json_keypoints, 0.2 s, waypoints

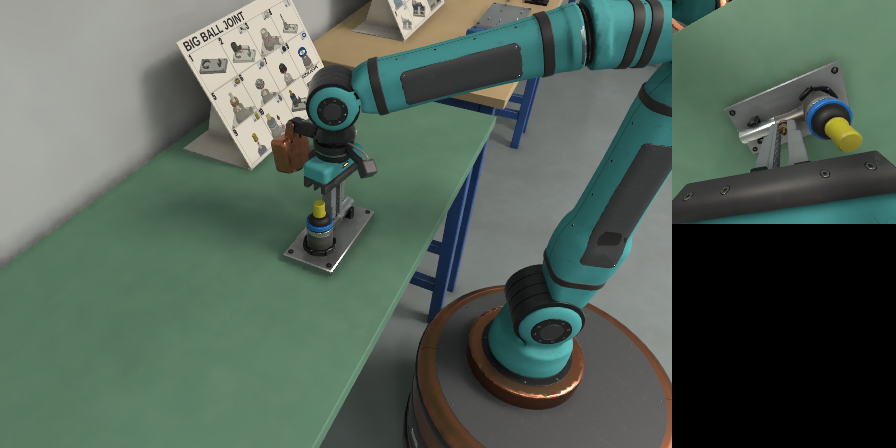R 445 233 883, 0 1 -100, 4 100 1, 11. Camera 12 867 1506, 42 -63 -65, -83 -56 1
{"arm": {"points": [444.7, 231.8, 1003.4, 444.0, 217.3, 883.2, 445.1, 248.3, 883.5]}}

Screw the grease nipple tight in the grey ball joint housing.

{"arm": {"points": [444.3, 232.4, 1004.1, 431.9, 224.9, 884.1, 455.9, 240.5, 884.1]}}
